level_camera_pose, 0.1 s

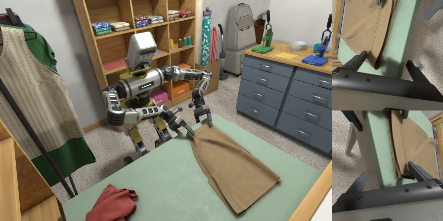R 76 755 822, 68 66 -32, 43 -71 -56, 110. L 190 753 892, 13 66 -74, -43 71 56, 110. Base. Camera 1523, -4 57 82, 100 7 0
R519689456568566468543429444110 L548688473513566426457571556110 B500500500

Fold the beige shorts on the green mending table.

R517689454 L548689473
